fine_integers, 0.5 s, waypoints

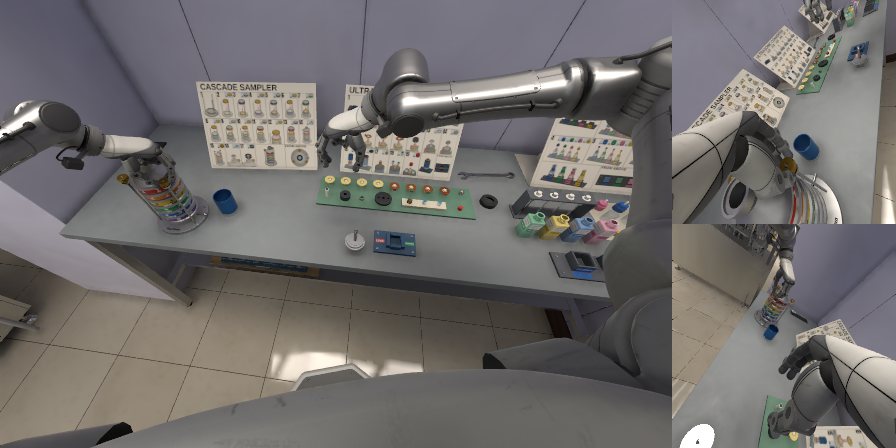R 600 -100 1072, 0 0 -100, 51 86 0, 57, tips 13 14 134, 25 88 136, 7 88 135, -11 44 71. L 688 372 1005, 0 0 -100, -55 83 0, 15, tips 16 -35 134, 25 -67 135, 6 -64 134, -11 -46 60. Base. Camera 129 -10 1483, 58 -9 -81, -16 -99 0
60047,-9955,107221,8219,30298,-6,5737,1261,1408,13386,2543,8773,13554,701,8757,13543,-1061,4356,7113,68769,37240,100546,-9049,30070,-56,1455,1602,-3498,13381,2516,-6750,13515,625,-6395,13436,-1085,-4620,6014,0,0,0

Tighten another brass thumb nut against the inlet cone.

60066,-9964,107201,8217,30296,8,5729,1248,1428,13384,2540,8756,13556,697,8683,13539,-1059,4355,7122,68847,37137,100580,545,31372,-8,46,1895,-7065,11797,2238,-4823,12740,572,-4948,12674,-1081,-4540,6060,-12,-4,2
